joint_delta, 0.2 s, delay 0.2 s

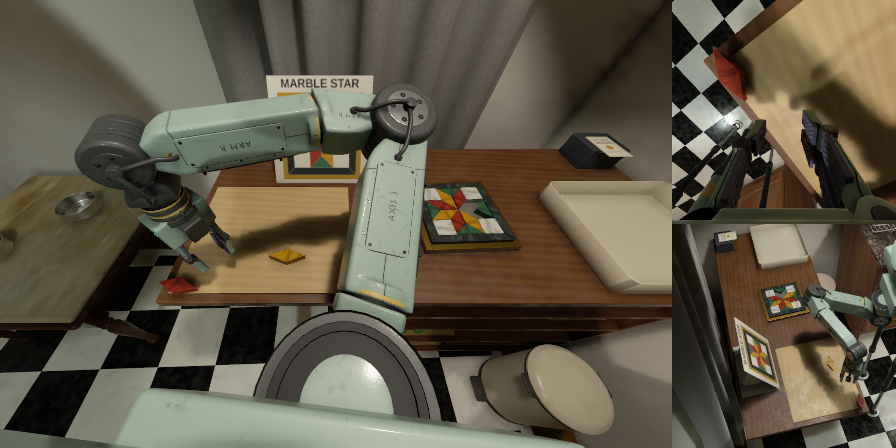R joints 14 108 -75 126 -66 91 52, 442 289 896, 0 -1 -100, 88 -47 1, 45. Torso joints 581. Base. Camera 231 7 1304, 61 6 -79, 10 -100 0

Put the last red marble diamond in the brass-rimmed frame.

R341515449417485481551500 T498 B500500500
